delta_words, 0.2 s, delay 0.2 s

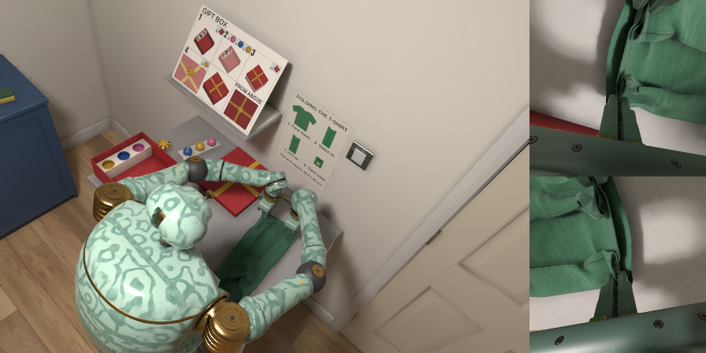R 315 1265 778, -1 100 0, 54 0 84, 3. L 218 1263 844, 0 100 -1, -55 -1 -84, 3. Base. Camera 2097, 13 77 63, 99 -16 0

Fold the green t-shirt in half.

R up 5 near 2 close 2 L left 1 up 5 near 2 close 1 B500500500
